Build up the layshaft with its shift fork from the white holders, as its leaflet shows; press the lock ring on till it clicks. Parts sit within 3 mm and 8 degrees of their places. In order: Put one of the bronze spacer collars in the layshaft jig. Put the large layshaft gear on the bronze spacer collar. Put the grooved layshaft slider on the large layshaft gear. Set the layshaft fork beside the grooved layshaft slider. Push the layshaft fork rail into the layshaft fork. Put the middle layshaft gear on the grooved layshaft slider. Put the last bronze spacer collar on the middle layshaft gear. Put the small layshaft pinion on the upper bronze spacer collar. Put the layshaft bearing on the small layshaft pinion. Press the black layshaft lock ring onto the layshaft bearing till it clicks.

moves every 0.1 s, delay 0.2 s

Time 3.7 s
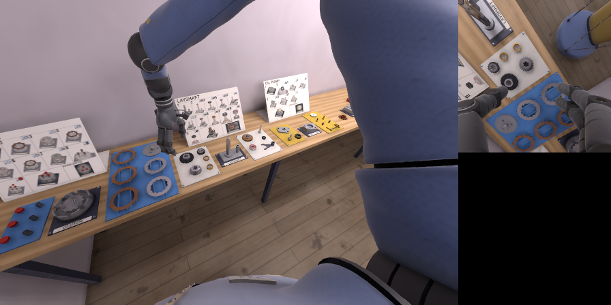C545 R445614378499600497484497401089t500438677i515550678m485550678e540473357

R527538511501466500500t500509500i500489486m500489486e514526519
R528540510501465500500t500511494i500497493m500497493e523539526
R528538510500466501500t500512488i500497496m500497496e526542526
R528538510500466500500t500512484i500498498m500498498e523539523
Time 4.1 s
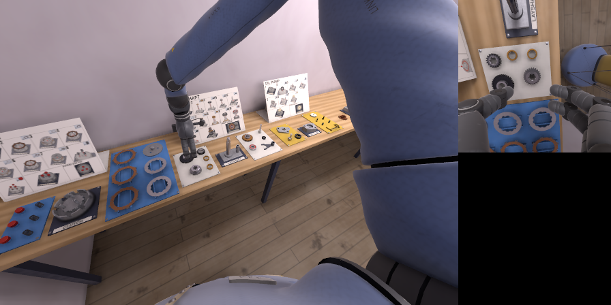C545 R459633383501600497539497408060t500451676i515534662m485534662e547484365

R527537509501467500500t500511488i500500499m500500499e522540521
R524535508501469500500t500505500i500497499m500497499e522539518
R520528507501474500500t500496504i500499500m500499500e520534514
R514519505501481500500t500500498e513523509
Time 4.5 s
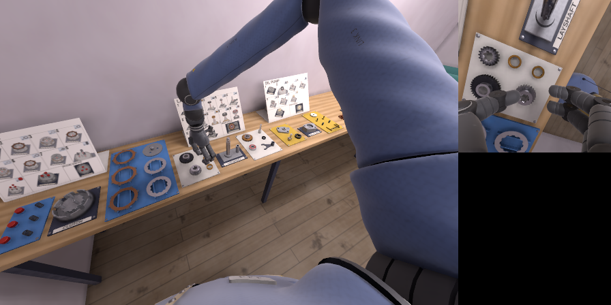C545 R469648387502600498574497433045t500465660i515533660m485533660e554496371

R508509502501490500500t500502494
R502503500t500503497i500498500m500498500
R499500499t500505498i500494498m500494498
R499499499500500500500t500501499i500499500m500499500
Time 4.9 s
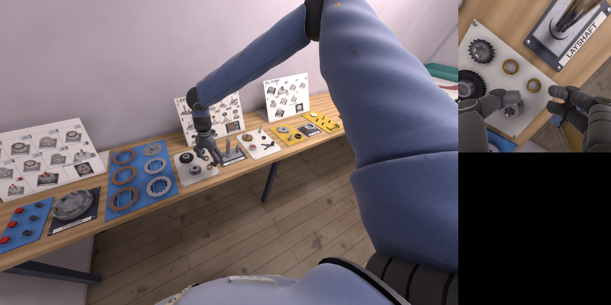C545 R474655389502600499587498451043t500466659i515532660m485532660e560505375

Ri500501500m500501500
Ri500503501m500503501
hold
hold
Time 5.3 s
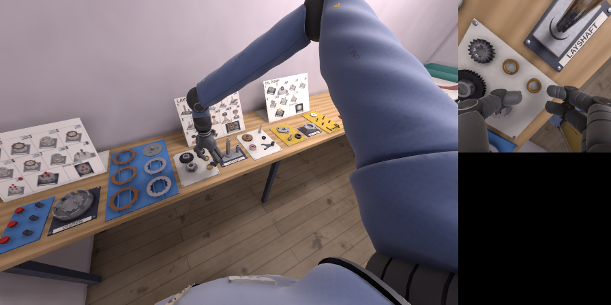C545 R474655389502600499587498452040t500467658i515530660m485530660e560505376

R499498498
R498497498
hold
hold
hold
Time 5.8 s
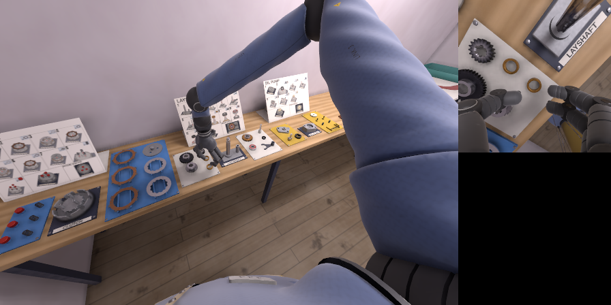C545 R474655389502600499587498452041t500467658i515531660m485531660e560505375

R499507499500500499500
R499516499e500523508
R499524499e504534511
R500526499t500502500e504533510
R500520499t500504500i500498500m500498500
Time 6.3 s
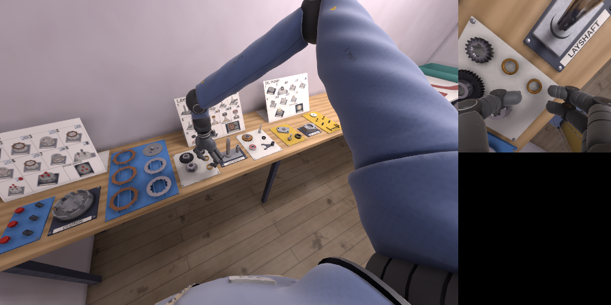C545 R474659389503600498587497451042t500467658i515531660m485531660e560513378

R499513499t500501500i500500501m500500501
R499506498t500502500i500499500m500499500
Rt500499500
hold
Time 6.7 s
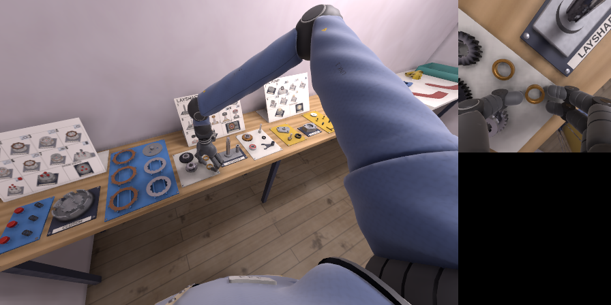C545 R474667389503600498587497452039t500469658i515531660m485531660e559518379

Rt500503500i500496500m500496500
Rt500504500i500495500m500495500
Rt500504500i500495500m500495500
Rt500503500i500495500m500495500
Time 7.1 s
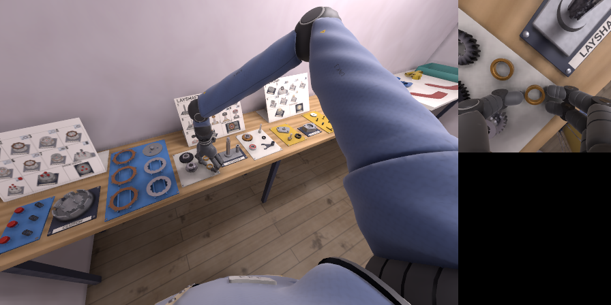C545 R474668389503600498587497452034t500471658i515528660m485528660e560518380

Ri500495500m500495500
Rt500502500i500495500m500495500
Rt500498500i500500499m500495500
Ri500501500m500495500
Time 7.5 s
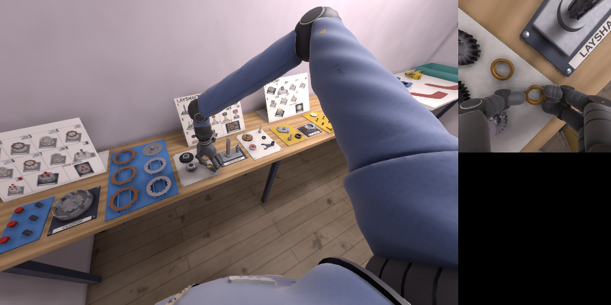C545 R474667389503600499587497452027t500473659i515524660m485523660e560518380

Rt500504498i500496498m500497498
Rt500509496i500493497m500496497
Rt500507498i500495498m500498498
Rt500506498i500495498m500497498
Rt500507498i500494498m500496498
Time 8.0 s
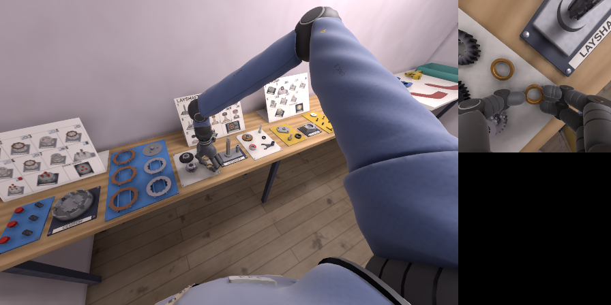C545 R474667389503600499587497452026t500473658i515523660m485520660e560518380

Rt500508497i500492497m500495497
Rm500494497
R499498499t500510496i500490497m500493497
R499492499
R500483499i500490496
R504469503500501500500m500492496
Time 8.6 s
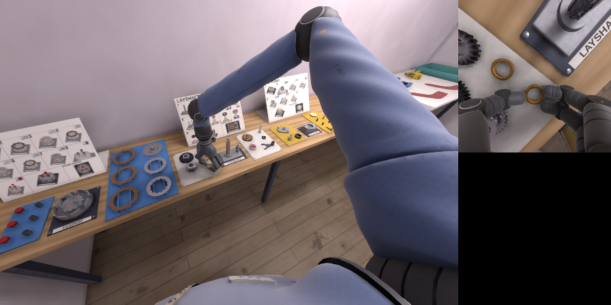C545 R474667389503600499587497452025t500474658i515523661m485521660e560518380

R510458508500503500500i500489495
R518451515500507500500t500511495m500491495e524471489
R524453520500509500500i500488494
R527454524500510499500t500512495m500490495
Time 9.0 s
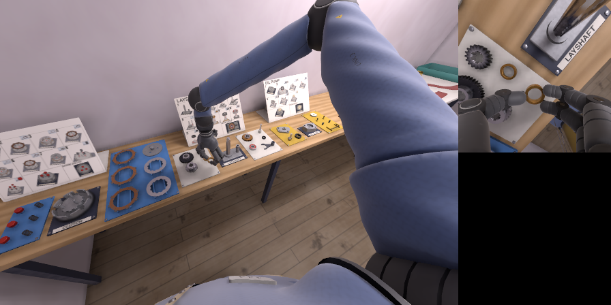C545 R478651393502600499585498447025t500474659i515523661m485521660e567508376

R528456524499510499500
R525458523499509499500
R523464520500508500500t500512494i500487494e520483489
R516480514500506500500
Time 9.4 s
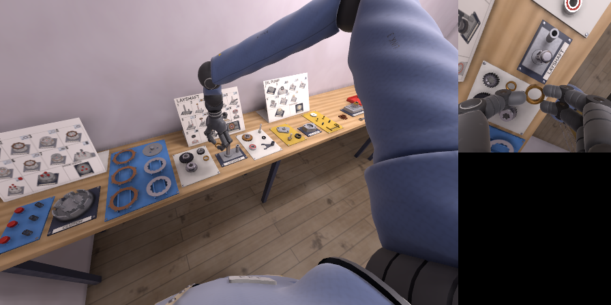C545 R488635402502600498578497437025t500474659i515523661m485521660e577500372

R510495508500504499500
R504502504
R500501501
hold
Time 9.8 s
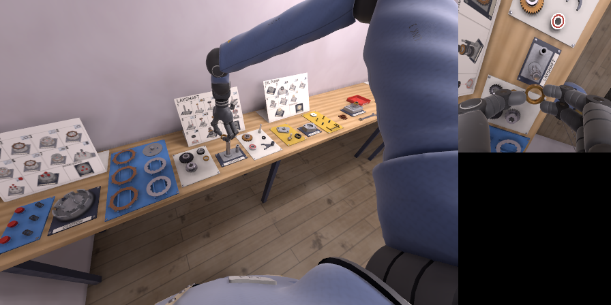C545 R495628407502600497572497431025t500474659i515523661m485521660e583495369

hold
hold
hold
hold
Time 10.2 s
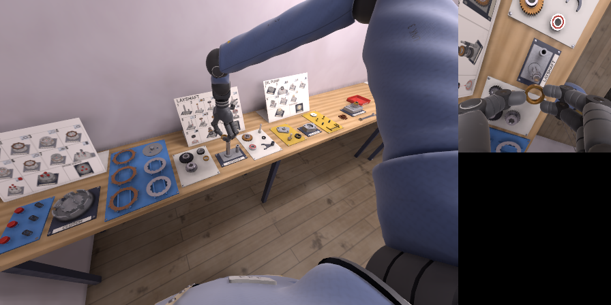C545 R495629408502600498572497431025t500474659i515523661m485521660e583496369

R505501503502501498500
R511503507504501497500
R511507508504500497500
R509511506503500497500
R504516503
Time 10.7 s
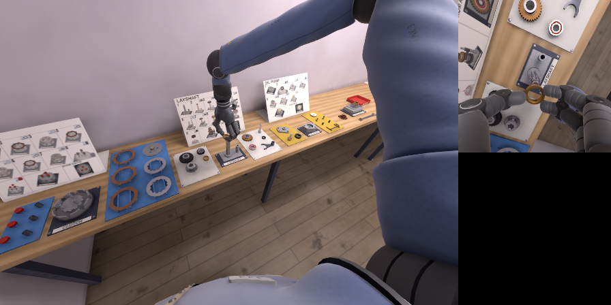C545 R498631410505600501572497431025t500474659i515523661m485521660e583496369

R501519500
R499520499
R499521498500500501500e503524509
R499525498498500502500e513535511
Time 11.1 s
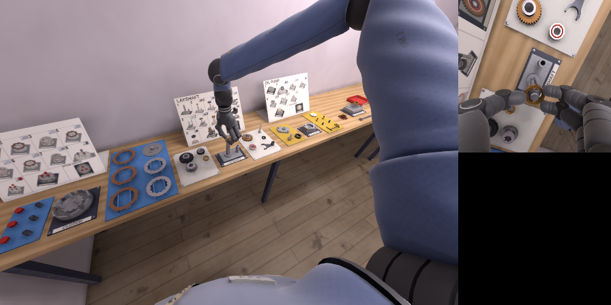C545 R500638411507600502572497430025t500474659i515523661m485521660e582499371

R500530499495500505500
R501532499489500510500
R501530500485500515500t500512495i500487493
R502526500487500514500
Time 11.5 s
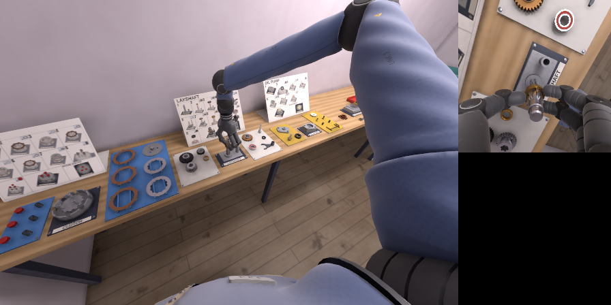C545 R499649411502600497572497431025t500474659i515523661m485520660e585511374

R501522499491500510500m500493497
R499518499
R499513499t500510495i500490495m500495498
R499507499t500503499i500496499m500498499
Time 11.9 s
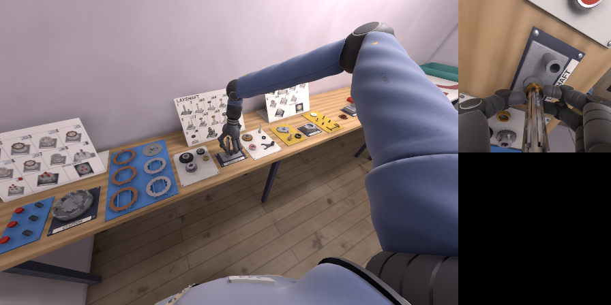C545 R499660411486597480572497431024t500474660i515523660m485518660e595525376

Rt500499500i500501500m500501500
R500506499500500500500t500497500i500502500m500502500
Rt500496500i500504500m500504500
Rt500495500i500505500m500504499
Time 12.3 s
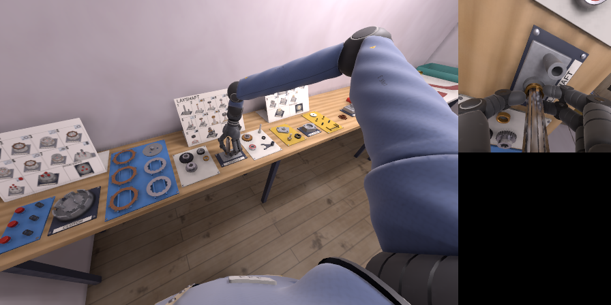C545 R499661412485597480573497431025t500474660i515523660m485519660e596528377

R499504497t500495500i500506500m500511500
Rt500497499m500509500
Rt500499499
R498502496m500502500
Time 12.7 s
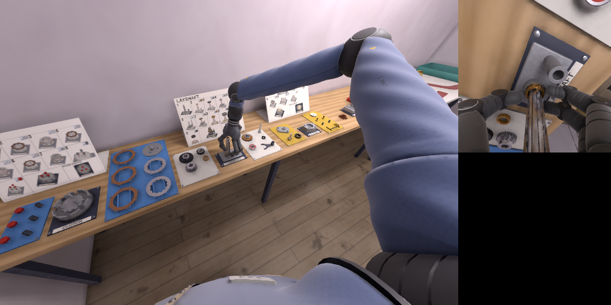C545 R499662412484597479573497431039t500468659i515529660m485529660e596528377

R498496496502500498500
R498487496503500497500
R498470496506500495500e494475496
R498455497508500493500e492465494
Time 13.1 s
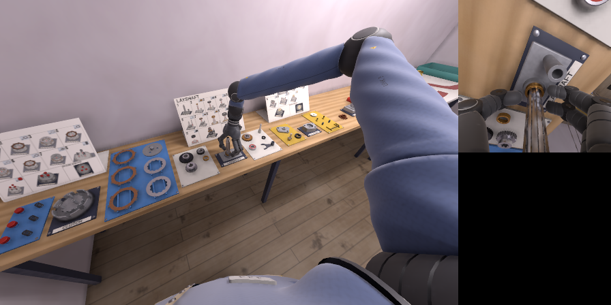C545 R499661411485597479572497431040t500468659i515530660m485531660e596528376

R498447498508500493500e490460492
R498448498507500493500t500498500i500503500m500503500
R496449499508500492500
R490452498508500492500t500498500
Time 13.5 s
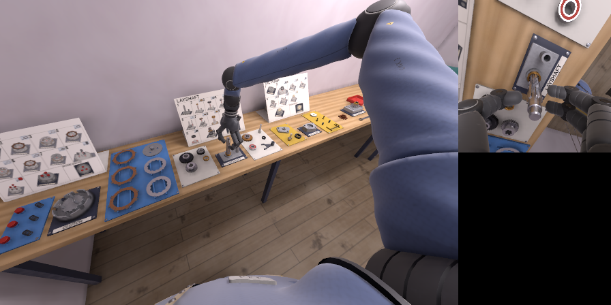C545 R499641411494599491572498431041t500467659i515531660m485531660e594511373

R473474496505503494500
R455500495501508497500t500499500e455501510
R445519494500510499500
R443525494500509499500
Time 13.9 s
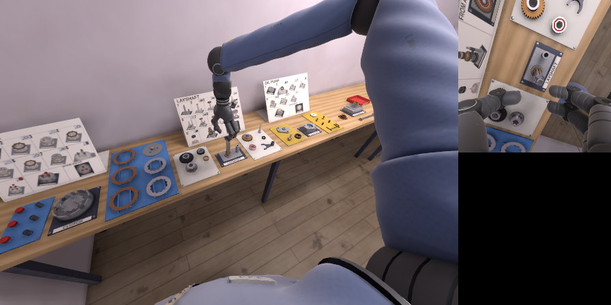C545 R492628411501600499570498428045t500466658i515533660m485533660e586501371

R445525493500509500500
R444525492500509500500
R446525493501509501500e451526509
R444525493501509501500
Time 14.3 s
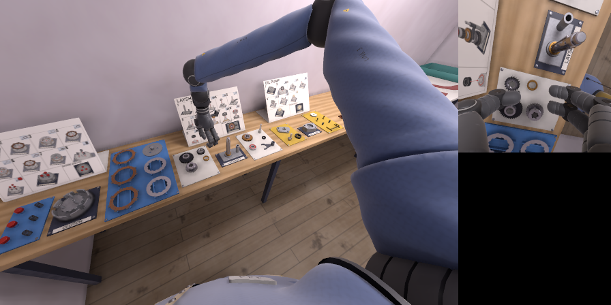C545 R470639408502600497559497419045t500465658i515533660m485533660e565509376

R448522494501508501500
R454521494500507500500
R465516496501506500500
R475511497501504501500
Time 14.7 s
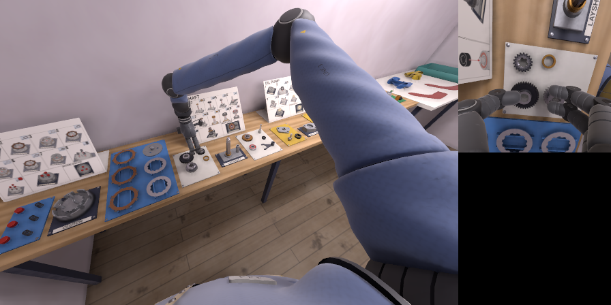C545 R448649406502600497548497413046t500465658i515533660m485533660e544519379

R486505498501502501500
R494501498
hold
hold
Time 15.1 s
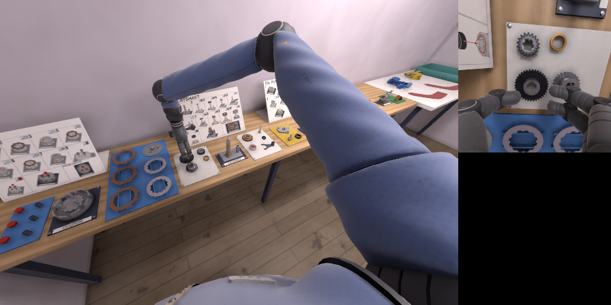C545 R439654405502600498544497410046t500465658i515533660m485533660e534525379

hold
R498506501
R497514502
R497522502
R499525501t500502500i500498500m500498500e493518502
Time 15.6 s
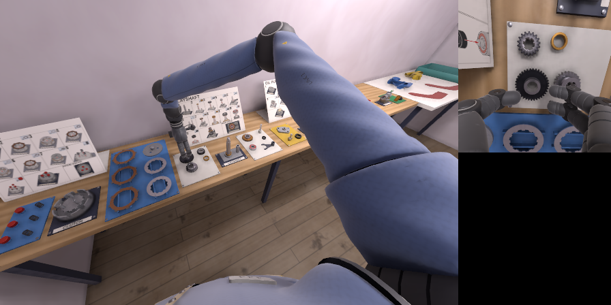C545 R438655405501600498544498410046t500465658i515533660m485533660e534526379

R500522499i500497499m500498499e494514501
R499513499i500498500m500498500
R499506498
hold
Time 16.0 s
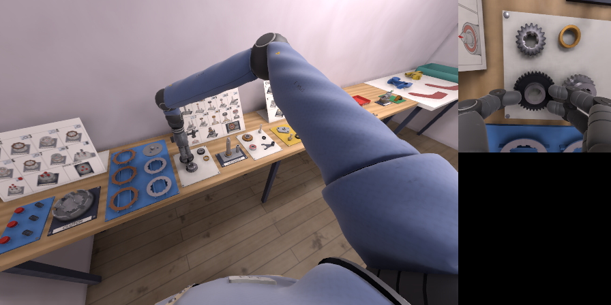C545 R438664406501600498544497410043t500466658i515532660m485532660e531531379

hold
Rt500504501i500496500m500496500
Rt500505501i500495500m500495500
Ri500495500m500495500
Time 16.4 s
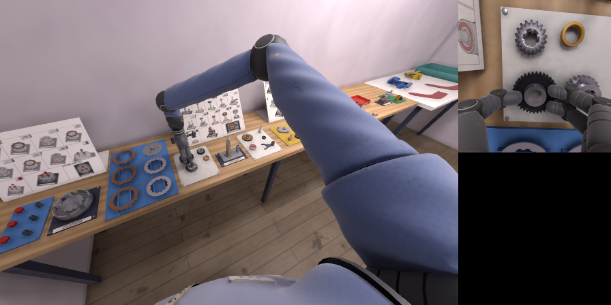C545 R438665406501600498544498410041t500467658i515531660m485531660e531532380

Rt500503501i500495500m500495500
Ri500499500m500495500
R500501498499500500500t500497500m500495500
Rt500497500i500501500m500495500
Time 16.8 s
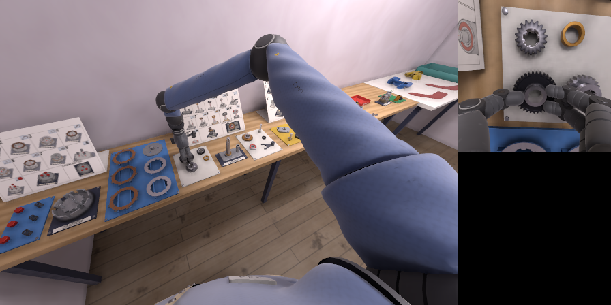C545 R438665406501600498544498410031t500472658i515526660m485525660e531532380

Rt500502499i500497499m500498499
Rt500510497i500492497m500494497
Rt500516493i500487494m500489494
Rt500517493i500486494m500487494
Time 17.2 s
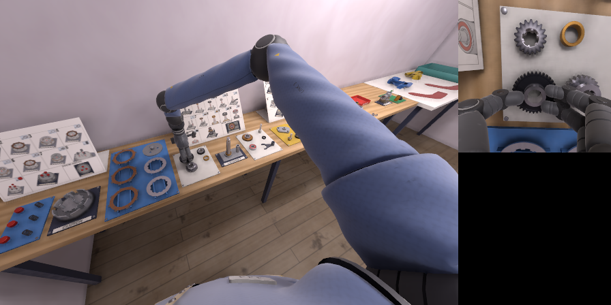C545 R438666406501600498544498410030t500471657i515526660m485522660e531532380

Rt500517493i500485494m500486493
hold
Rm500485493
hold
R500499499
R500491499
R502481499
R511465500
R523453501
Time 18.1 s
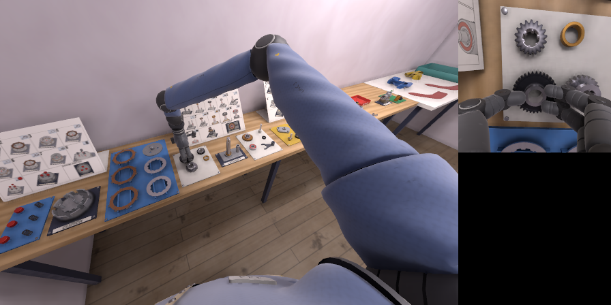C545 R438664406501600498544497410027t500474658i515525660m485522660e532530379

R537451502
R548456503
R552460504e548472496
R553460505e548472493
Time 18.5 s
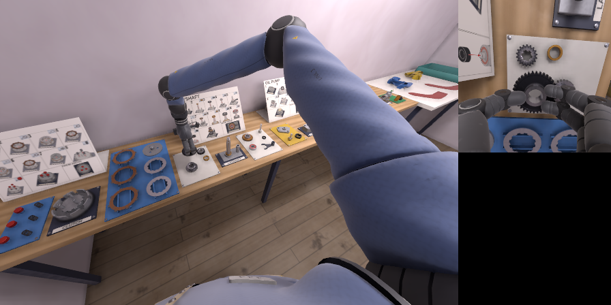C545 R447649407501600498544498410027t500474658i515525660m485522660e543521379

R551460504e547474491
R553462504e548477489
R556468504e549481488
R558478504e549487488
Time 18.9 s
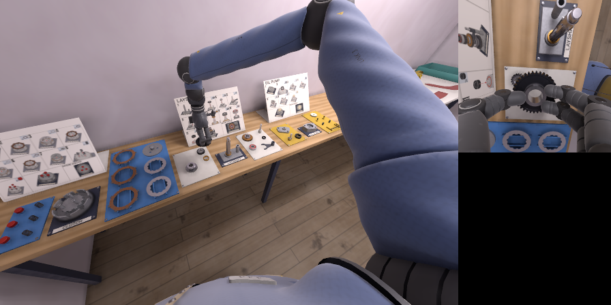C545 R469633409500600498544498410027t500474658i515525660m485522660e565509376

R555489504
R546498503
R528506502
R512509500
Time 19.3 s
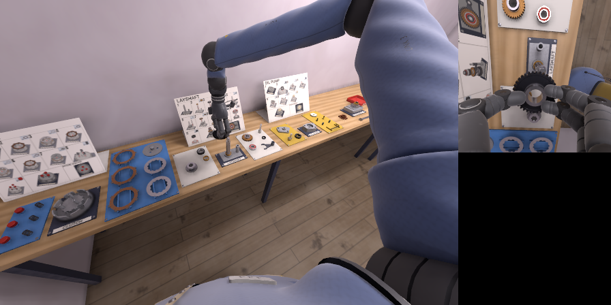C545 R494625411500600498544498410027t500474658i515525660m485522660e590503371

R502507499
hold
R499497498
hold
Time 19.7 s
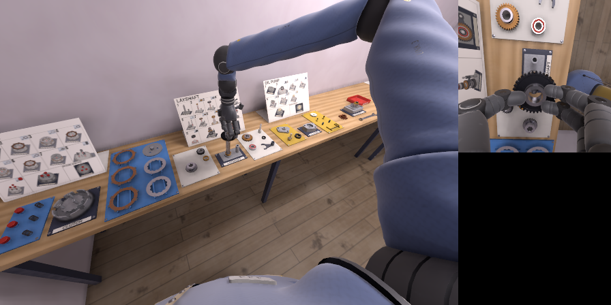C545 R500629412501600497544497410027t500474658i515525660m485522660e592505371

hold
hold
R497502499
R496508499
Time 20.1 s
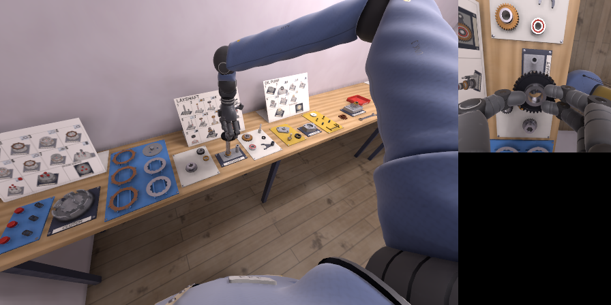C545 R500628412501600497544497410027t500474658i515525660m485522660e592505371

R497514499
R499516499i500484492m500484491
R499515498e498510504
R499511498e498507503
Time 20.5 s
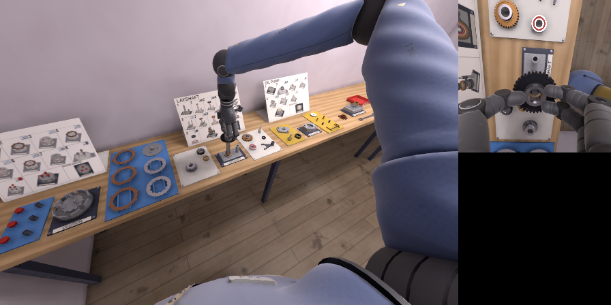C545 R499632412501600497544497410027t500474658i515525660m485522660e591507372

R499509498e499508503
R499509499e499508503
R499511499
R499514499
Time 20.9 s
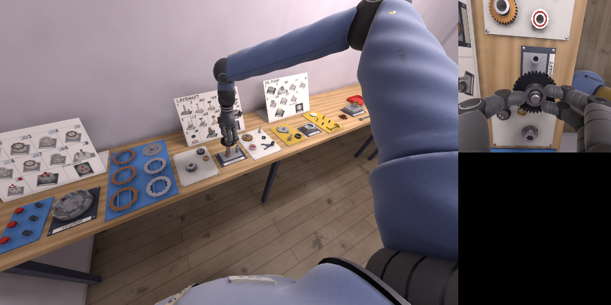C545 R499638412501600497544497410027t500474658i515525660m485522660e590510373

R500521499
R500527499
R500530498
R499527499
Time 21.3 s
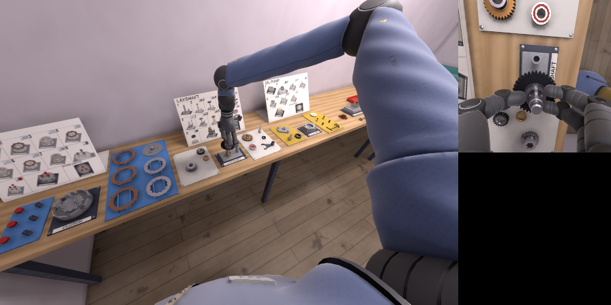C545 R499646412501600497544497410027t500474658i515525660m485522660e589515375

R499519499
R499511498t500512495i500488495m500488494e497509503
R499503498t500504498i500496498m500496498e499502501
Rt500499500i500501500m500501500
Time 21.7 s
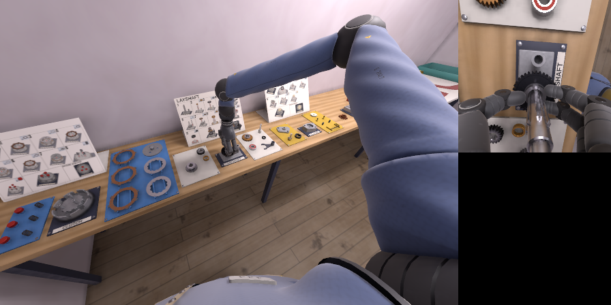C545 R499658412501600497544497410027t500474658i515525660m485522660e588523377

R499498499t500498500i500502500m500502500
Rt500497500i500503500m500504500
Rt500496500i500504500m500505500
Rt500493500i500507500m500509500
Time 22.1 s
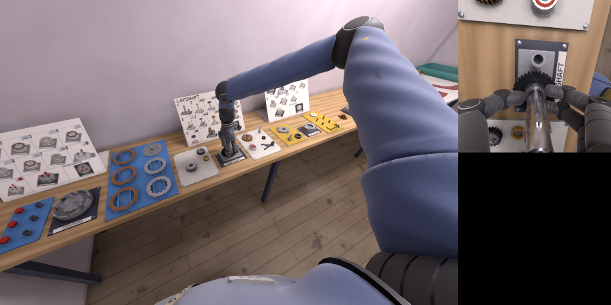C545 R499659412501600497544497410031t500472658i515527661m485524661e588523377

Rt500495500i500505499
Rt500498500
R500497499
R500491499m500500499
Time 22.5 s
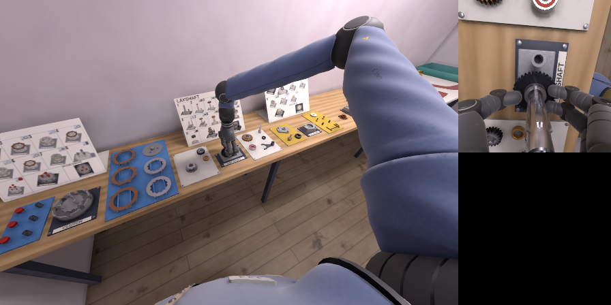C545 R499659412501600497544497410043t500466658i515532661m485531661e588523377

R499481499
R499467499i500499500
R499455499
R499448499e504471490
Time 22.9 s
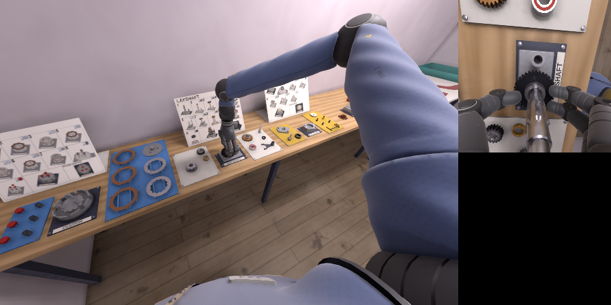C545 R499654412501600497544497410044t500466658i515533660m485532660e589519376

R498449498t500497502i500504503m500504503e501471490
R490458492
R479471485500500499500t500497502
R467495478
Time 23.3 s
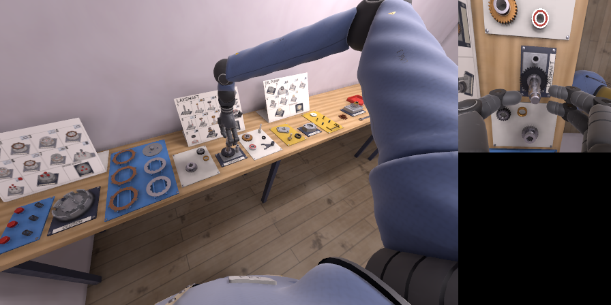C545 R499636412501600498544498410044t500466659i515533660m485533660e591509373

R459516473
R455527469e464518513
R455528468e463518512
R456527468e462519511
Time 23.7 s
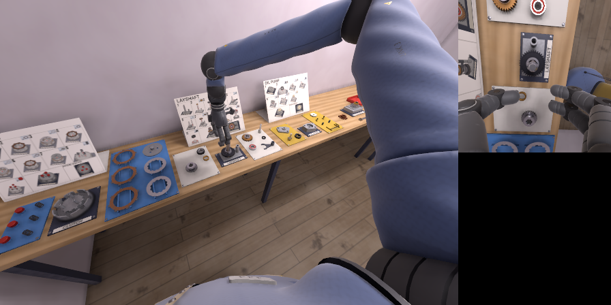C545 R487632404501600498544498410050t500463660i515536663m485536663e582507374

R457527468e462522510
R459525471e462521508
R463522474
R471517479
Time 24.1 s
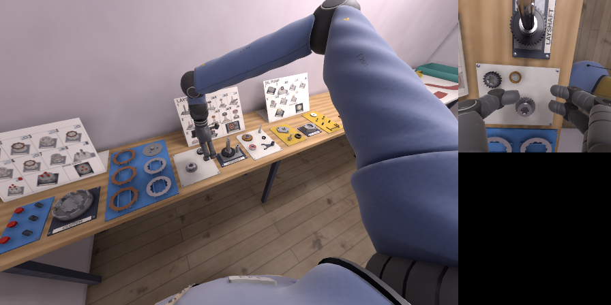C545 R467646389502600498544497410050t500463661i515536663m485536663e561516379

R481511486
R490506492
hold
R499499499
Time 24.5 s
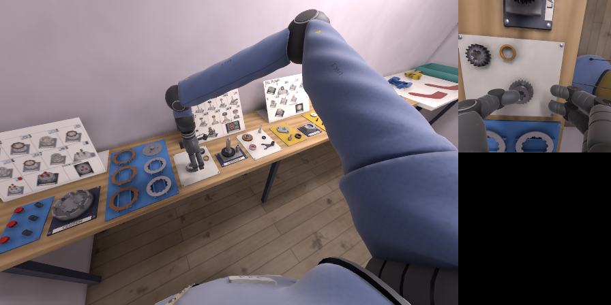C545 R457653382502600498544497410050t500463661i515536663m485536663e554520380

hold
hold
R493500504
R486502509
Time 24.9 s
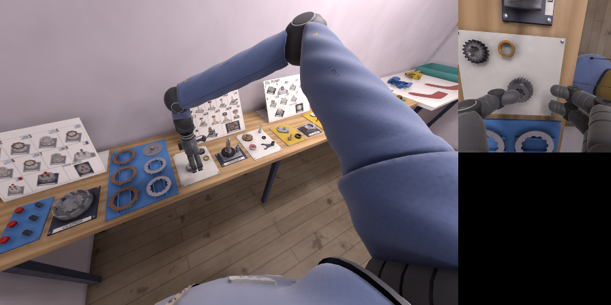C545 R456653382501600498544497410050t500463661i515536663m485536663e553521380

R483504512
R484504512
R489502507
R495500502
